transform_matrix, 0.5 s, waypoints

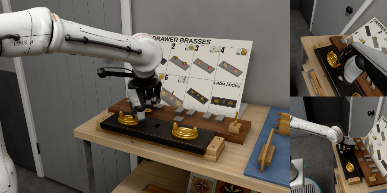R 563 -1 51, 0 0 -100, 85 53 0, 0, tips 16 53 154, 31 78 156, 9 63 99, -14 59 88, -31 58 80. Base. Camera -158 -458 471, 80 47 -37, 50 -87 -3
matrix: -0.532 0.847 -0.003 0.563 0.847 0.532 -0.001 -0.001 0.001 -0.003 -1.000 0.051; gripper: 0.000; thumb: 0.016 0.053 0.154; index: 0.031 0.078 0.156; middle: 0.009 0.063 0.099; ring: -0.014 0.059 0.088; little: -0.031 0.058 0.080
base: 0.000 0.000 0.000

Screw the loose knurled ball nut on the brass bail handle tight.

matrix: -0.529 0.848 -0.003 0.563 0.848 0.529 0.000 -0.002 0.001 -0.003 -1.000 0.051; gripper: 0.006; thumb: 0.022 0.046 0.154; index: 0.028 0.085 0.157; little: -0.030 0.058 0.079
